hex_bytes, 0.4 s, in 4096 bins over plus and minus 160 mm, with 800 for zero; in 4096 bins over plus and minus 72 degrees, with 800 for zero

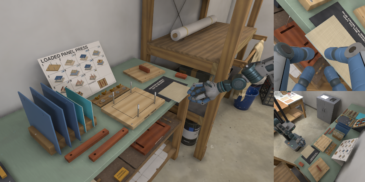R 341 623 930, -74 58 34, 47 8 88, 32, tips 0 -25 157, 26 0 158, 0 26 157, -25 0 157. Base. Camera 666, 1 54 84, 100 -2 0

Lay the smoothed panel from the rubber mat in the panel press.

7C993B8058889B5A12CD5800800800800800800800800800800800800800800800
